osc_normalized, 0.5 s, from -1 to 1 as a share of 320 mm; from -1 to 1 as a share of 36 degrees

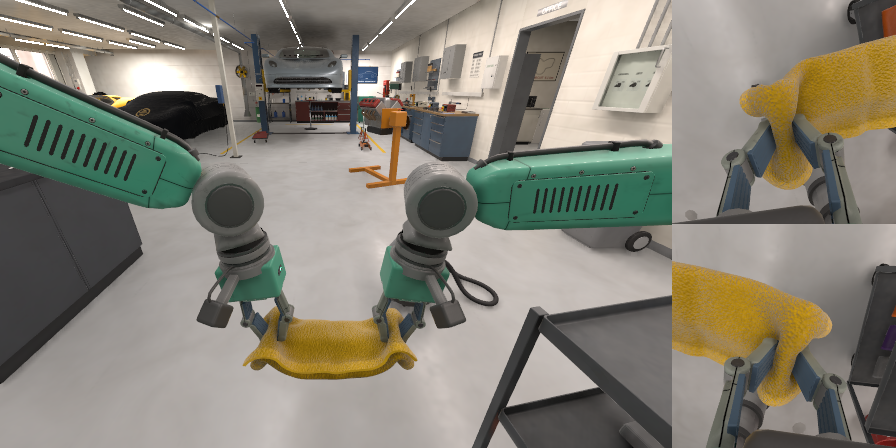R 429 -85 949, 0 14 -99, 0 -99 -14, 12. L 429 95 951, 0 -14 -99, 0 -99 14, 12. Base. Head 0 26. Camera 136 0 1275, 90 0 -44, 0 -100 0

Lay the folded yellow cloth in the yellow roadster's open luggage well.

[0.000, 0.000, 0.000, 0.000, 0.000, 0.000, 0.88, 0.000, 0.000, 0.000, 0.000, 0.000, 0.000, 0.89, 0.000, 0.003, 0.376, 0.000, 0.000]
